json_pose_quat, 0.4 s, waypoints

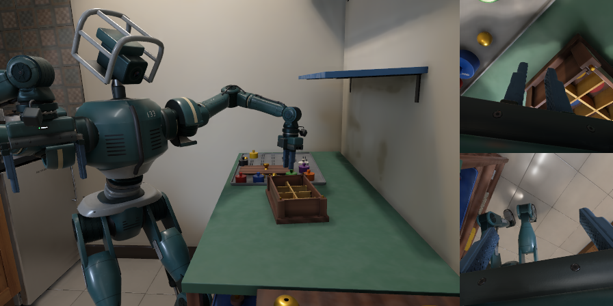R 372 -273 270, 0 0 -100, 0 -100 0, 110. L 225 586 99, -1 -10 -100, 98 -19 1, 25. Base. Camera 1082 -348 443, -78 58 -22, 61 79 -5
{"right": {"position": [0.372, -0.273, 0.270], "rotation": [0.001, -1.000, 0.000, 0.000], "gripper": 0.110}, "left": {"position": [0.225, 0.586, 0.099], "rotation": [0.033, 0.769, 0.637, -0.035], "gripper": 0.025}, "base": [0.000, 0.000, 0.000]}

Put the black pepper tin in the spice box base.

{"right": {"position": [0.372, -0.272, 0.270]}, "left": {"position": [0.110, 0.660, 0.092], "rotation": [0.079, 0.589, 0.802, -0.056], "gripper": 0.029}}
